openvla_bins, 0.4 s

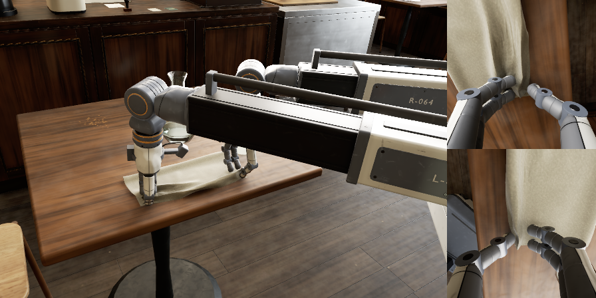R 38 49 927, -8 83 55, -59 -48 65, 16, tips 0 -18 146, 12 16 146, -12 16 146. L -169 101 825, -11 81 58, 20 59 -78, 16, tips 0 17 145, 12 -16 146, -12 -16 146. Camera 1269, 4 -86 -50

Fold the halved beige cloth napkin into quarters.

124 112 119 127 148 139 63 128 122 128 128 134 128 128 134 128 130 112 119 120 165 151 64 128 134 128 128 122 128 128 122 128
